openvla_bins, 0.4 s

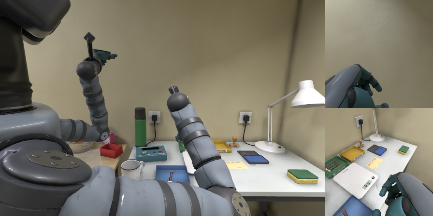R 94 125 601, -24 73 64, 96 5 29, 16, tips 17 25 106, 17 69 108, 6 44 74, -10 40 66, -21 39 59. L -230 -241 716, 53 -32 78, 83 41 -39, 14, tips 15 -26 124, 15 -67 126, 6 -44 74, -10 -40 66, -21 -39 60. Camera 471, 0 -98 -20

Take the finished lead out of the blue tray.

109 171 162 77 142 111 43 128 128 128 128 128 128 128 128 128 128 128 128 128 128 128 139 99 122 144 137 144 37 128 128 128 128 128 128 128 128 128 128 128 128 128 128 128
